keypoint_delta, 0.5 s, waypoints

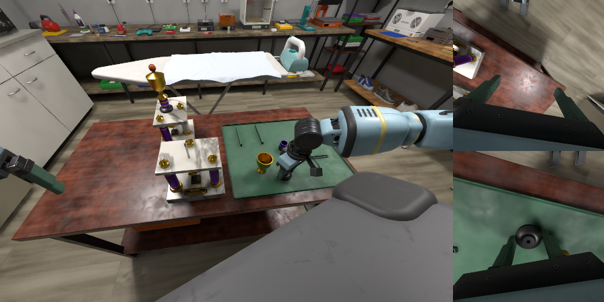R 228 499 316, 0 100 1, -83 0 -56, 51. L -387 270 113, 0 100 0, -90 0 -44, 110. Base. Head -26 49. Camera 516, 0 76 65, 100 0 0

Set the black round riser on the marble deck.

R489430500498500497506500503 L500501500 B500500500 E503500
